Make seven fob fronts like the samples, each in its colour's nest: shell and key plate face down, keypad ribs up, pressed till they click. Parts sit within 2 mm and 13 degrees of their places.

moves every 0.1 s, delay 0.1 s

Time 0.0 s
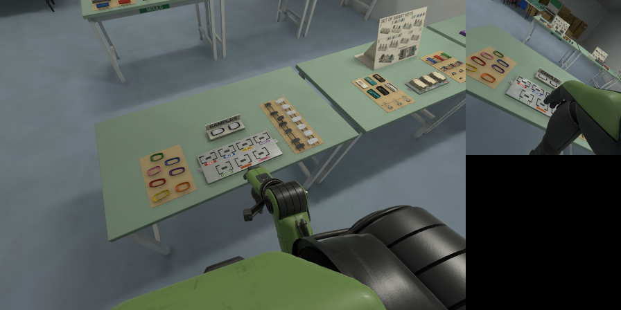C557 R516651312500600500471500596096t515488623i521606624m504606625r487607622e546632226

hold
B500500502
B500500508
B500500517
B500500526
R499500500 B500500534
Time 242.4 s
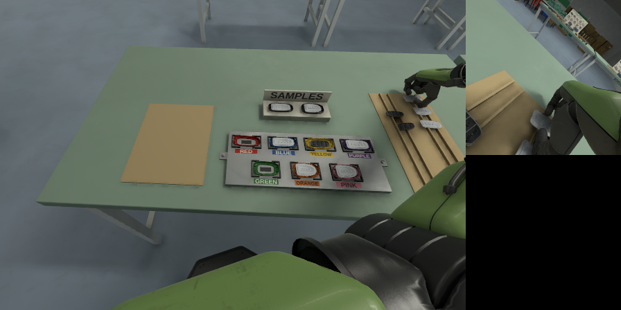C557 R647616377508600501489500599013t517528606i517567607m506544571r490540563e608542299

Rm500500497
Rm500500497r500500497
Rt500503500m500500497
Ri500497499m500500497r500501498
R500499500t501504499
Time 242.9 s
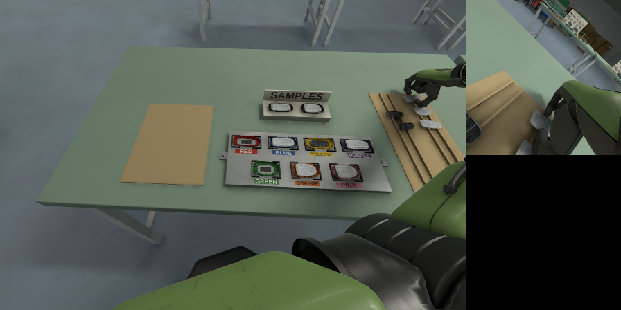C557 R647616377508600501489500599013t517528606i517567607m506544567r490540559e608542299

R500494500m500501498r500501499e500494500
R500487500r500501499e500486500
R499479500e500480500
R499474499t500503499e500478500
R499472500t499502499i500498500m500500501r500500501e500477500
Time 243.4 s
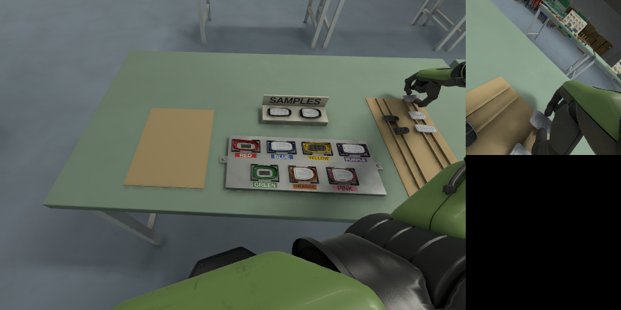C557 R647616377507600501488500599013t518528606i517567607m506545564r490542558e608544299

R499474500m500499502e500477500
R499476499m500499503r500500502e500478500
R500477499e500478500
R500477499e500478500
R499477499e500478500
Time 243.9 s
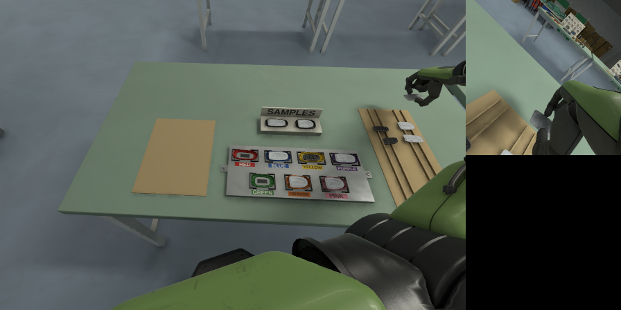C557 R647615377507600501488500599013t517528606i517567608m506544567r490542559e608543299

R499477499e500478500
R499476499e500478500
R499478499e500478500
R499483499e501479499
R499491499e501487499
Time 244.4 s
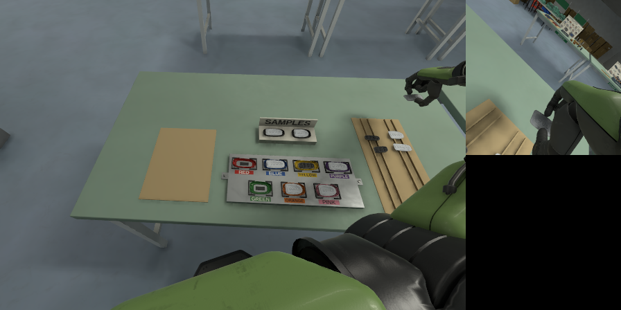C557 R647616377507600501488500599013t517528606i517567608m506544567r490542560e608543299

R500497500
hold
hold
hold
hold
R493505502501501500500
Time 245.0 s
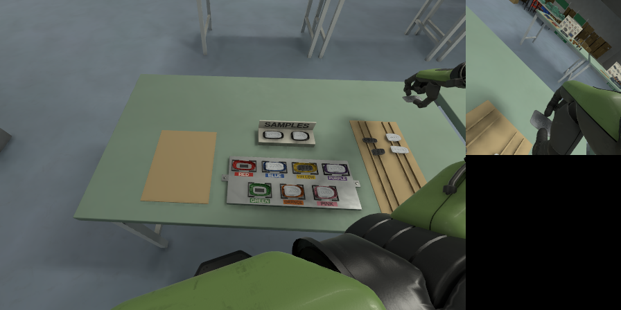C557 R647617377508600501489500599013t517528606i517567608m506544567r490542560e608542299

R486512505502501500500
R480517507503501500500
R475518508504501500500
R471519508505501500500
R468518505505502500500
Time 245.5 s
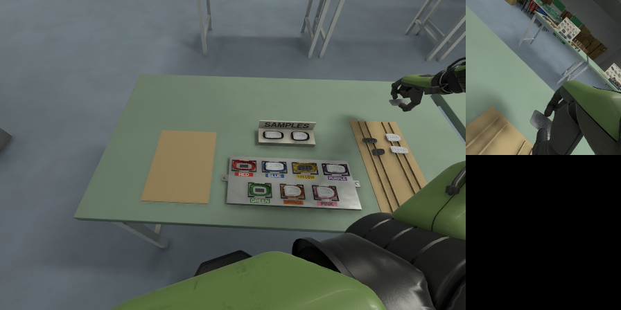C557 R639623380508600504490496599013t517528606i517567608m506544567r490542560e608542298

R467517503505502500500
R467515501506502499500
R467512500506503499500
R468510498505503499500
R468507496505503499500t501502500i501497499m500500501r500499501
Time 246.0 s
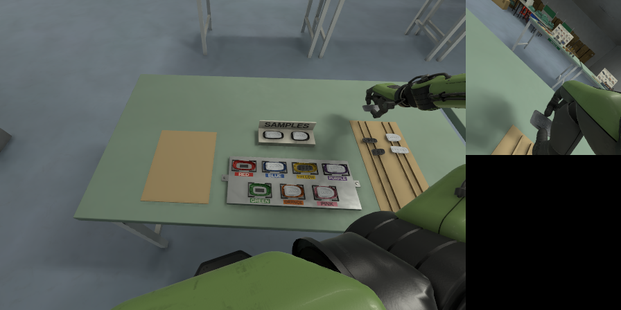C557 R621632382510599514495487599013t517528606i517567608m506544567r490542560e609541296

R468505494505503499500
R468503492505503499500t501503499i501496498m500500499r500500499
R468501490505503498500t500504499i500496498
R469499489505503498500m500501498r500501498
R469498487504503498500m500501498
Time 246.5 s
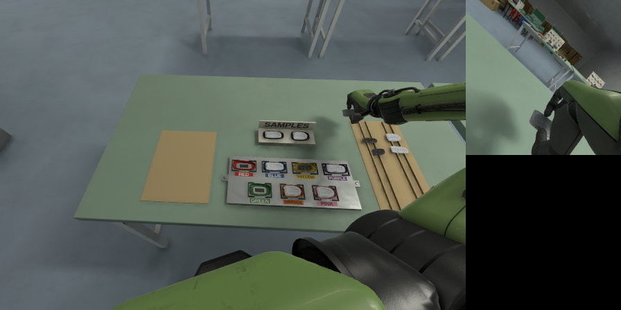C557 R604634379514597522500478598013t518527607i518566607m506544567r490542559e610541295

R470496485504503499500r500501499
R470494482504503499500
R468494478504503499500
R467493475503503499500
R465496470501502500500
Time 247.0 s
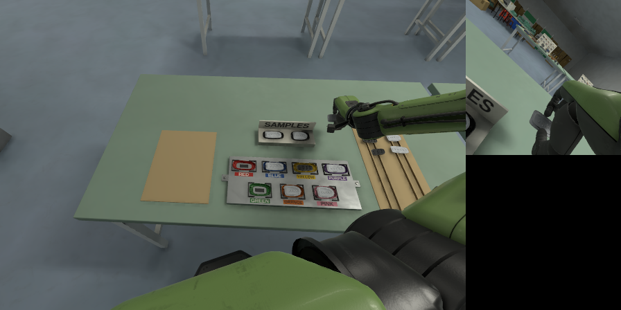C557 R588632370518594528505471595013t517527607i517566607m506545565r490543558e611541293

R464500465498500502500
R465505461496499503500
R468509459494498504500
R472516459491497504500
R476522460489497504500
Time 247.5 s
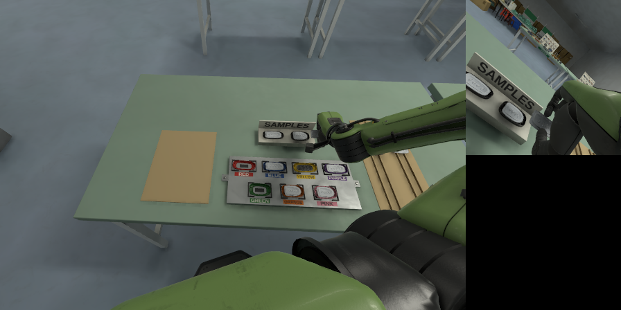C557 R569632351515596524506475597013t517527607i517566607m506545565r490543558e609539296

R481524464488498504500
R486523469489499504500
R491519476491499503500
R494514483493499502500t500503499i500497499
R497508491i500498499m500499501r500499501
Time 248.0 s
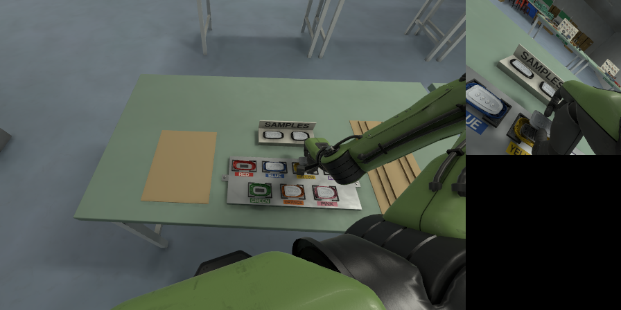C557 R560643333508600506504494600013t517527607i517566607m506545565r490543558e601538307

Rm500499502
Rr500499502
Rm500500502
R500500500500500500500
R500502501499500501500
R500504502498500502500
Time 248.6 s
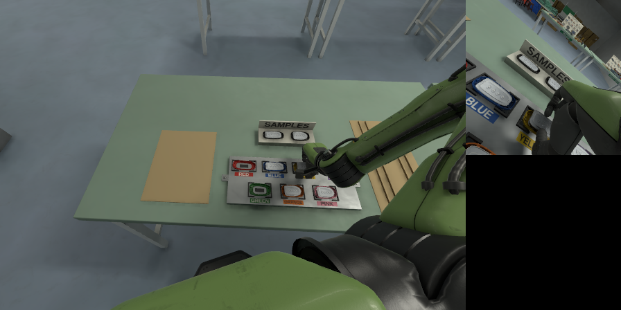C557 R559645331507600502504497600013t517527607i517566607m506544568r490542560e599538309

R500503501
R500502500
hold
hold
hold
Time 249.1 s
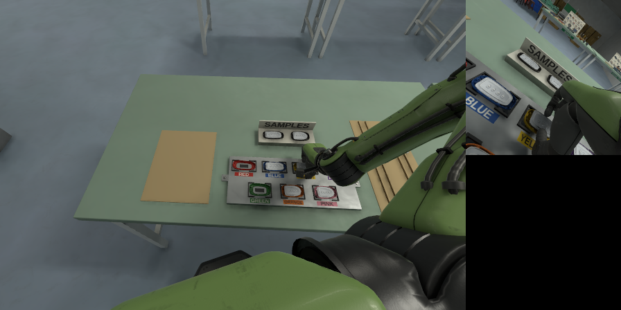C557 R559646331505600500504499600013t517527607i517566607m506544568r490542560e599539309

Rt500501500i500499500
Rt501500500i500499500
Rt500498500i500502500
Rt500497501i500503500
Rt499495500i499505500
Rt499495500i499504500m500500503r500499503
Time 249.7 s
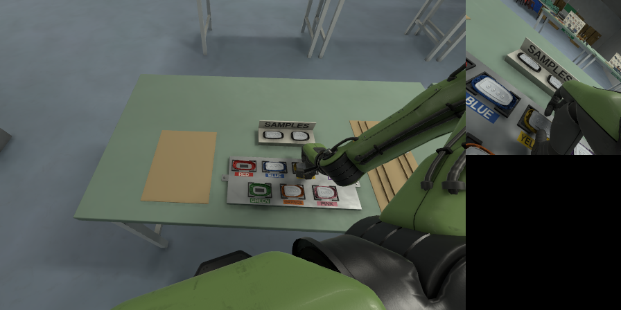C557 R559646331505600500504499600016t517525607i517569607m506544568r490542560e599539309

Rt499497499m500500505r500499504
Rr500499505
R499499500i500501500m500500503
R499496500501500500500m500500502
R500495500r500500501
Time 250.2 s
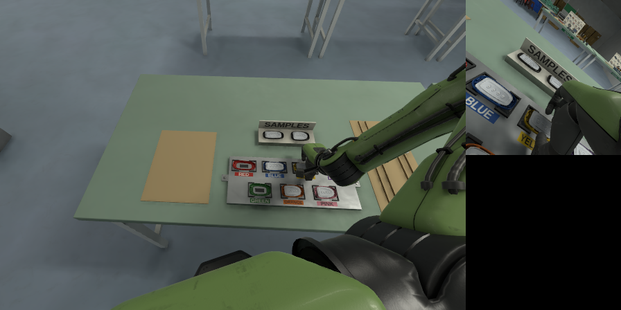C557 R559646331505600501504499600021t516522607i517572607m506544573r490540565e599538309

R500497500501500500500
hold
hold
Rt501504500i501496500
Rt501511500i501488501
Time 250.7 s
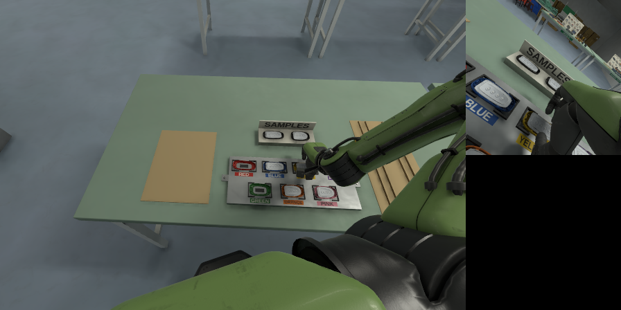C557 R559645331505600502504498600021t516522607i517572607m506544574r490540566e600539308

Rt500502499i500498499
Rt500500499i500498500
Rt500504500i500496500
Rt500498500i501495500
Rt500501500i500498500
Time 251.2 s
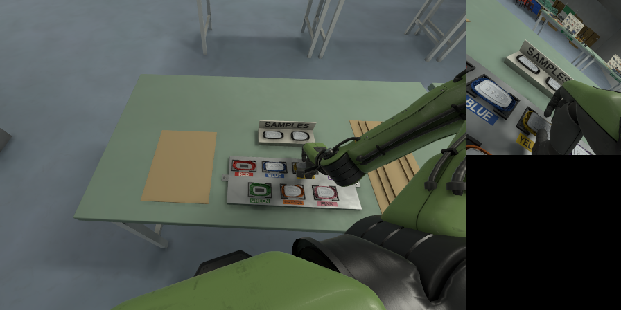C557 R559645331505600502504498600011t517528606i517565608m506544574r490540566e600539308

Rt500503500i500498500
Rt501504500
Rt500504500
Rt500500499i500498499
Rt501502499i501496498m500500498r500500498
Rt500499500i500499500m500500501r500500501
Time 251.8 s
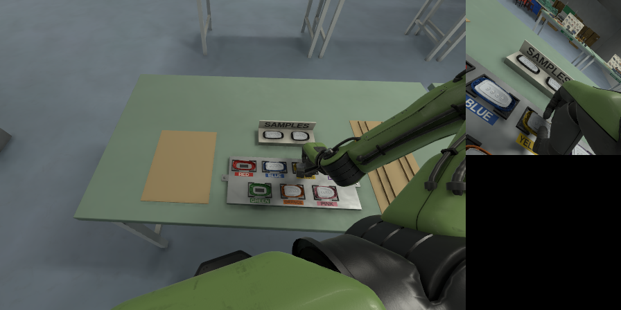C557 R559645331505600502504498600006t517531606i518562608m506544574r490540566e600539308

Rt500502499i500498499m500500499r500500499
Rt500501501i500502501m500500501r500500501
R503502500499500501500
R505504500499500502500i500501501m500500501
R504505500499500501500
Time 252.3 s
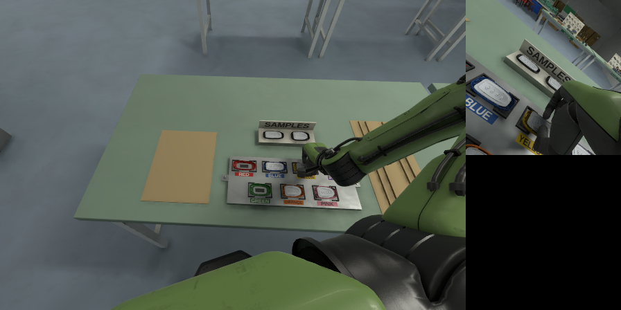C557 R560646331504600501504499600005t518533607i518561608m506544574r490540566e602539306

R501505500499500498500
R499506501499501497500
R499507501499501497500
R500506500i499501501
R501504500
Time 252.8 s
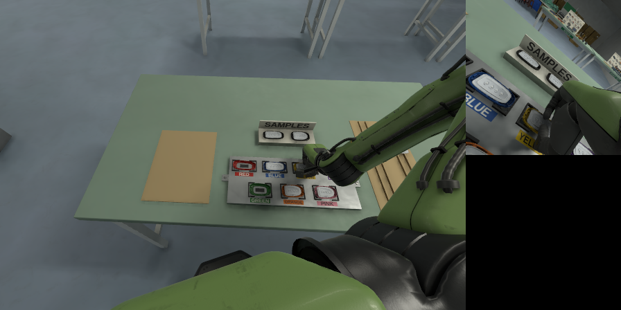C557 R561648332507600500505499600003t517534605i519560606m506544574r490540566e598539311

R502500500499499502500i499502502
R501495500501499504500t501502500i500499501m500500499r500500499
R501490500503499502500t501503499i500498500m500500497r500500497
R500487499504499499500t500499501i500500501m500500501r500500501
R499491499503500499500t500498501m500500501r500500501
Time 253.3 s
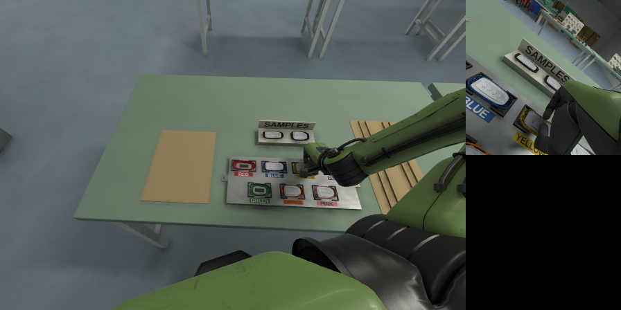C557 R560645331504600503504497600001t518536605i518559607m506544572r490540564e604541303

hold
hold
hold
R500499500
R499495500e500495500
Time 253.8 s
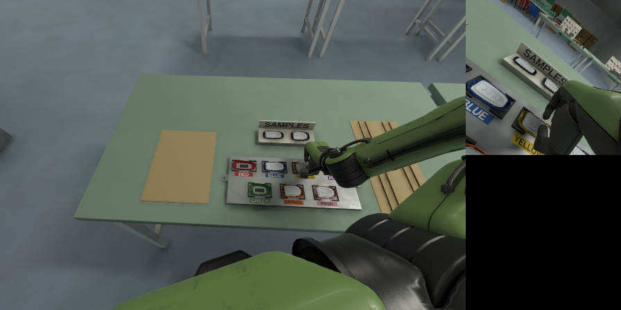C557 R560643331505600504504495600004t518533606i518561608m506544574r490540566e607542300

R500488500e499487501
R500480500e501481499
R500474500e504480495
R500471500e505480493
R500473500e503480496
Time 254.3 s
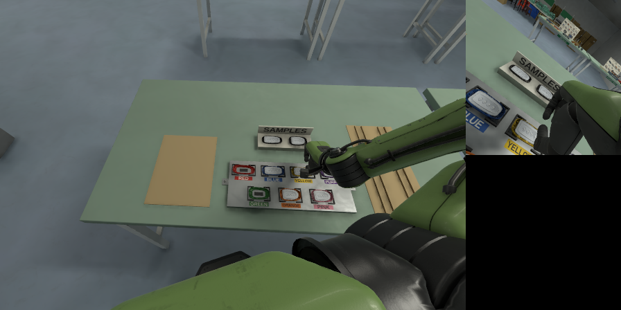C557 R560643331504600505504495600004t518533606i518561608m506544574r490540566e608543299

R500475500e501478498
R500476500e500478500
R500475500e500478499
R501476500e500478500
R501477500e499477501
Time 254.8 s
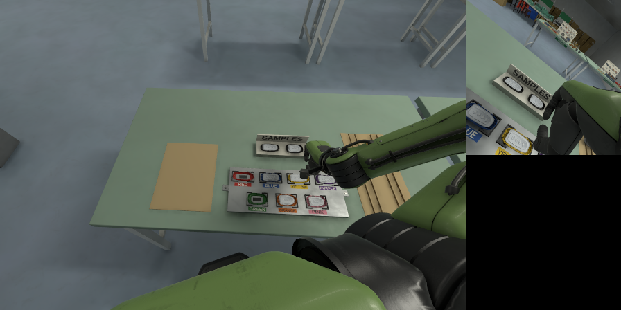C557 R560642331505600506504494600004t518533606i518561608m506544574r490540566e608544298

R501481500e496476505
R500487501e494480507
R500494501e496490505
Re499498502
hold
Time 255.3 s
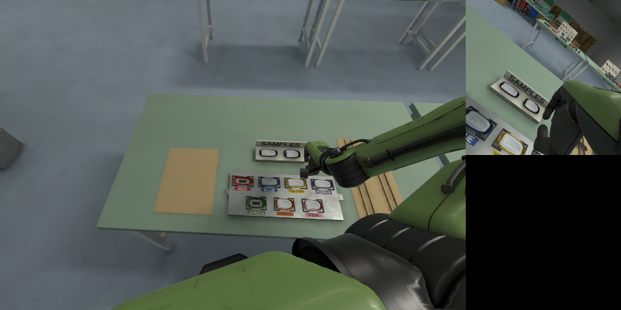C557 R560643331505600504504495600004t518533606i518561608m506544574r490540566e607542300

hold
hold
B500500502
B500500511
B500500527
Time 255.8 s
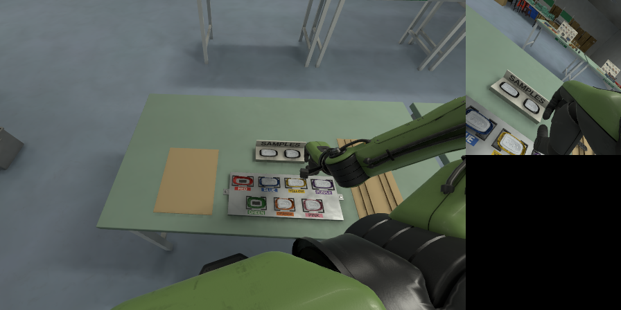C557 R560643331505600504504495600004t518533606i518561608m506544574r490540566e607542300

R499500500 B500500545
R498500501 B500500558
B500500565
R498500500 B500500566
B500500560
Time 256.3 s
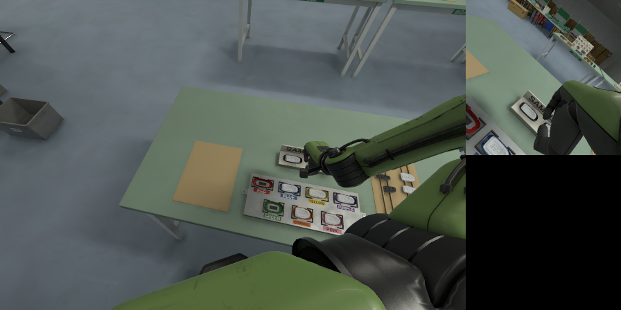C557 R560643331504600504504496600004t518533606i518561608m506544574r490540566e609541298

B500500548
B500500533
R501500499 B500500516
B493500509
B480500515
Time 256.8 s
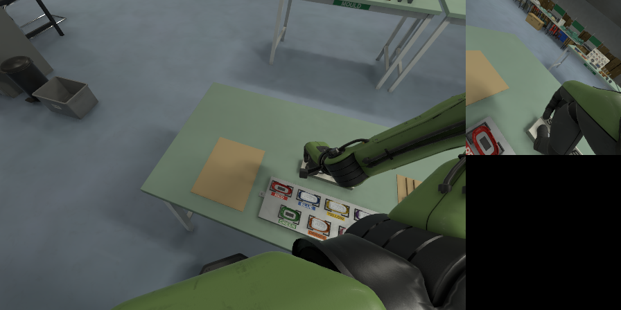C557 R560644331505600504504496600004t518533606i518561608m506544574r490540566e606541301

B464499529
B452498540
B444498546
R500499499 B442498548
B445498547
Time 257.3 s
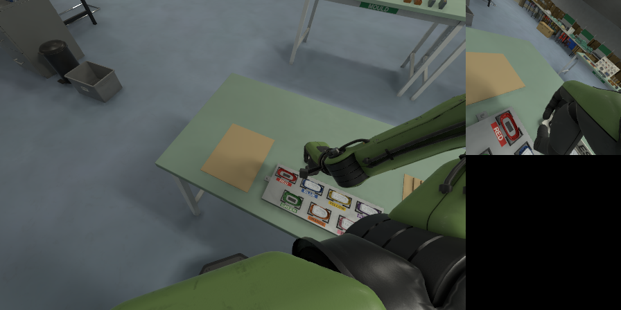C557 R560643331505600504504496600004t518533606i518561608m506544574r490540566e607541302

B452498541
B464499530
B479499517
R500501502
hold
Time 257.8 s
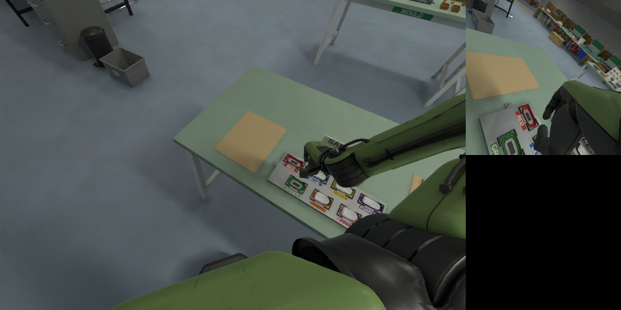C557 R560643332505600505504495600004t518533606i518561608m506544574r490540566e606541302

hold
hold
hold
hold
hold
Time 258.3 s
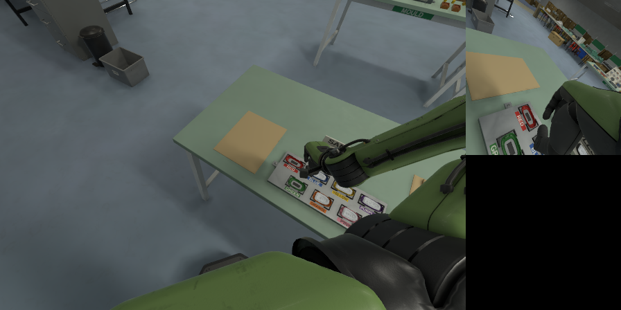C557 R560643331505600504504495600004t518533606i518561608m506544574r490540566e607541301

hold
R509504503500502499500t499492500i499507500
R520509507501505498500t499490501i499510499
R531514510501508498500i499508500
R538517512501509498500t499496500
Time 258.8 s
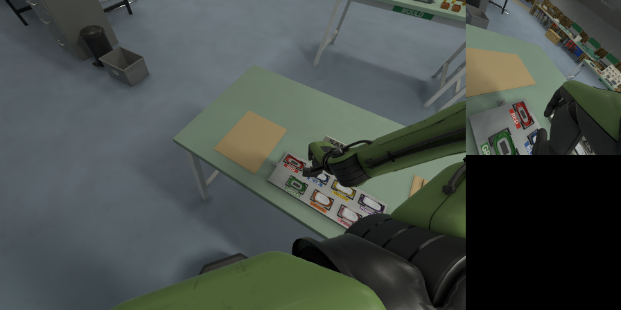C557 R566646333507600505508494599015t517526607i517568607m506544574r490540566e608543299

R544518513502510497500t500499499
R548517513502511496500
R550515512502511496500
R550513511502510496500
R552511509502510495500
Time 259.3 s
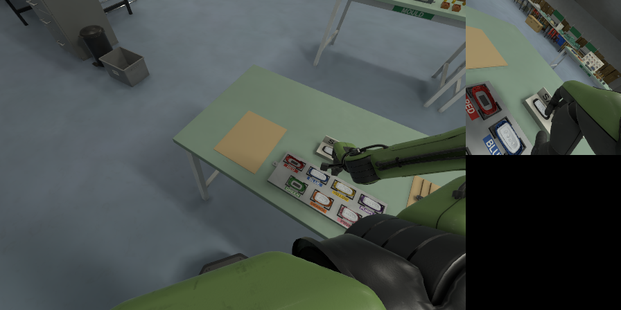C557 R591655340513599506527490596018t517524606i517570608m506544574r490540566e614550289

R553509507502510495500
R554508506502509496500
R553506505502508496500
R554505503502508496500
R554505500501507498500
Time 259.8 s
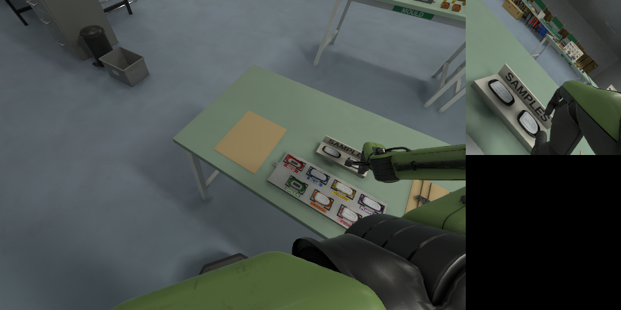C557 R620660343522597507541485590018t517524606i517570608m506544574r490540566e617555282

R552508494499506500500
R550510486498506502500
R546514477497506505500
R542515469496505507500
R538515463495504508500
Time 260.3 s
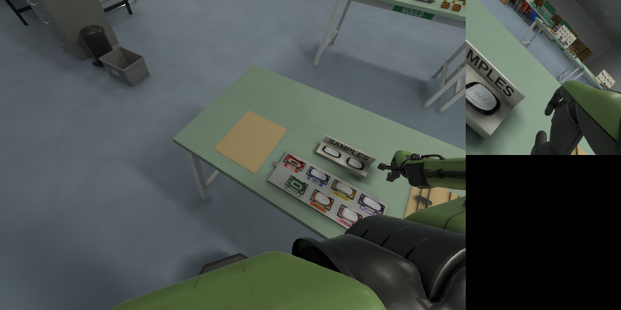C557 R647666335518598501552490585018t517524606i517570608m506544574r490540566e620559275

R536513460495504508500
R533511457495504508500
R529509455496504508500
R524507459497503507500
R519505464497503505500
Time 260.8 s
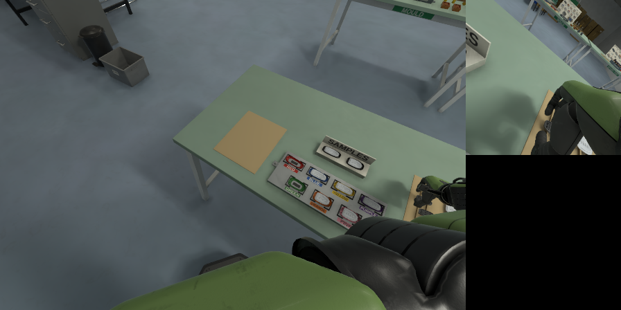C557 R664673313502600492558505581018t517524606i517570608m506544574r490540566e621564264

R513503473497502504500
R508502480498502503500
R504501490
R501500496
hold
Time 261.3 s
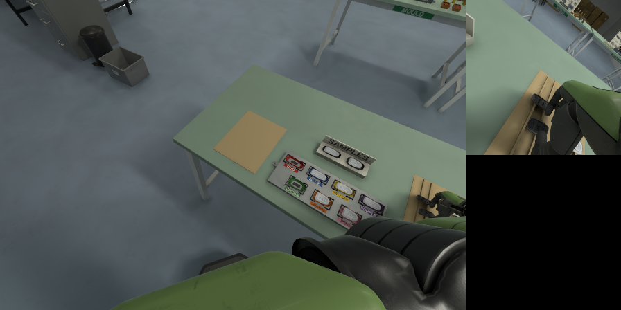C557 R669674302496599489560511579018t517524606i517570608m506544574r490540566e622566258

hold
R499501500500501498500
R498503500500502497500
R498504500500502494500
R499504500499502490500
R499503500499501489500
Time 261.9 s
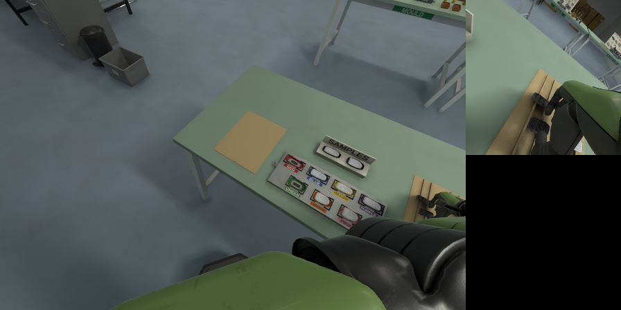C557 R669675301501599489562508578018t517524606i517570608m506544574r490540566e622567258

R498502500499501490500
R499504499501501494500
R500505499502500499500
R500505499502499501500
R499504500
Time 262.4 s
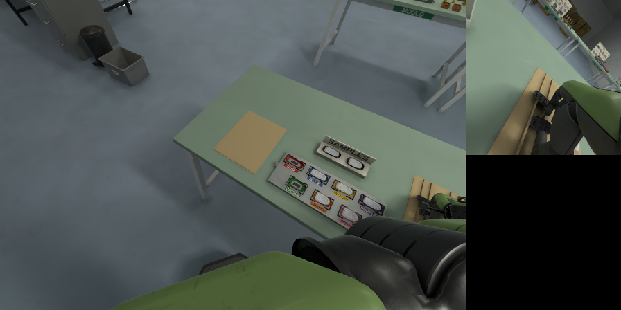C557 R669677301513598489564500577018t517524606i517570608m506544574r490540566e622569256

hold
R500501500
hold
hold
Rt500504501i500495500
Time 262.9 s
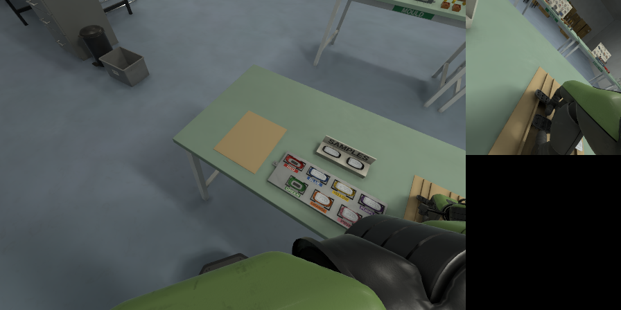C557 R669678301513599490564499577018t517524606i517570608m506544574r490540566e621571254

Rt500511501i501489500
Rt500502500i500498499
Rt500500499i500497500
Rt500497499i500498499
Rt500501499i501494499m500500497r500500498
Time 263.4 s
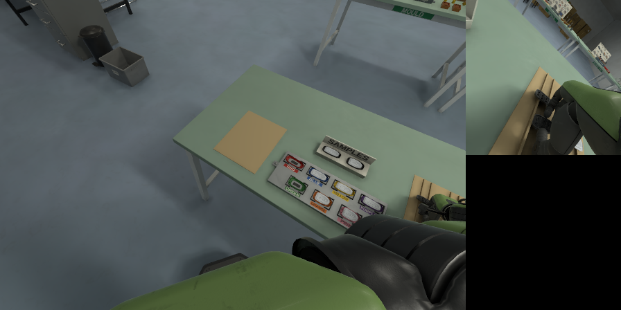C557 R669678301513599490564499577012t517528606i518564608m506544574r490540566e621571254

Ri501495498r500500497
Rt501503500i500499500m500500501r500500501
Rt500501499i500498499m500500502r500500501
Rt501503499i501496499m500500499r500500499
R500499501500500501500i501495498m500500497r500500497
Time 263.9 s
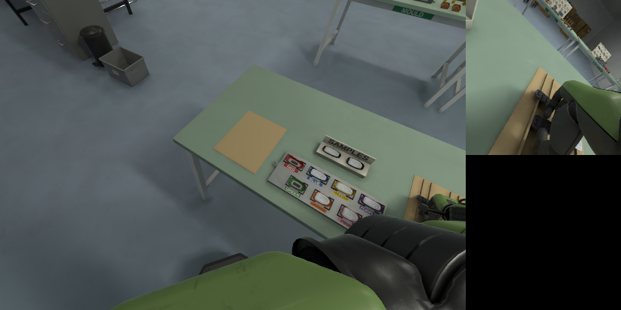C557 R669678301513599490564499577010t517528606i518562608m507543574r490540565e621571254

R501494500499498505500t501503499
R500489502498497509500t500503498m500500497r500500497
R498488510499498506500
R496489520501498502500m500500497r500500497
R492489530503498500500
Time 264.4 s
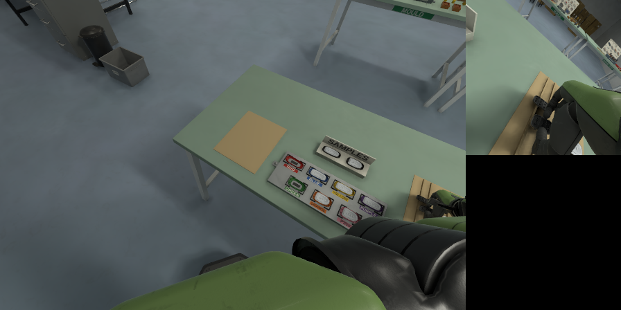C557 R668675304505599489561506579009t518529607i518563608m507544569r490540561e622567259

R488488538504498499500m500500497r500501498
R484488543505498499500
R481487545506497500500
R478486544507497500500m500501498r500501499
R474485542507497500500
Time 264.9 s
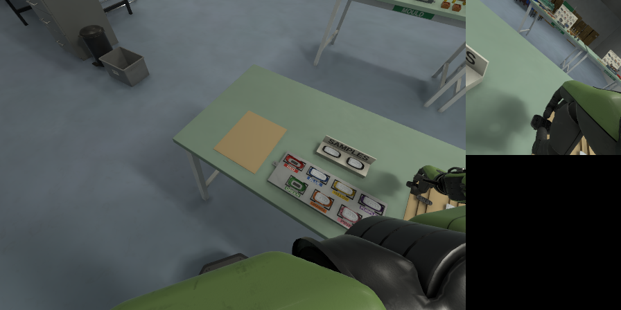C557 R660668326506600498557498582009t518529607i518563608m507544566r490541558e621562268

R472485540508498500500
R469485539508498500500
R466486535507497500500
R462487531507497501500
R457490523507498501500
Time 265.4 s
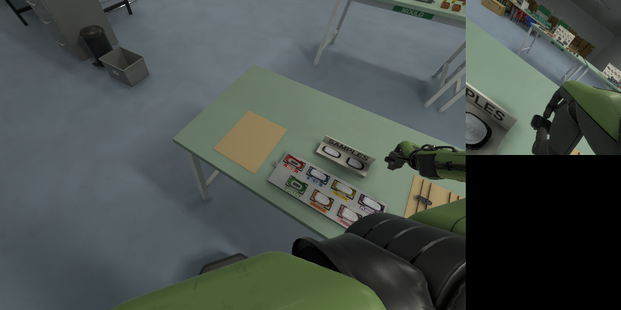C557 R644660347506599512553487584010t518529607i518563608m507545564r490542558e620560275

R452493515506498502500
R449497506505499503500
R449500499505499503500
R449504492503500503500
R450506486502500504500
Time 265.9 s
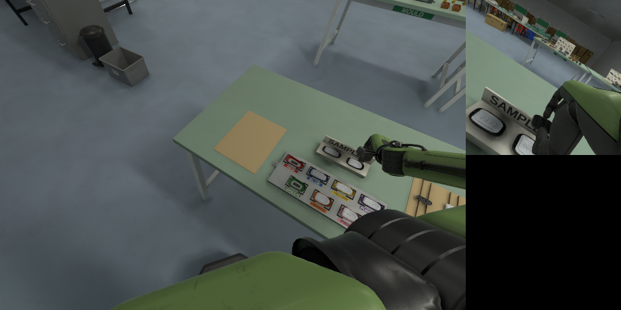C557 R618658352502598521552481583010t518529607i518563608m507545564r490542558e620563272

R451507482501501504500
R452506481500501504500
R452505480499502504500
R452505479498502504500
R453504478498502505500
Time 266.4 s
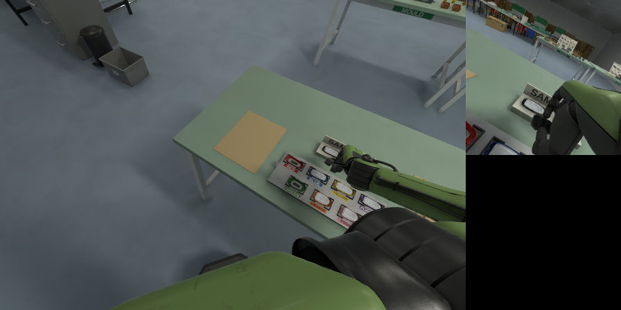C557 R592661343496598521556485582010t518529607i518563608m507545564r490542558e618582258

R453502479497502505500
R453500479496502505500
R455499480496502505500
R462498483496502505500
R470499487496501504500
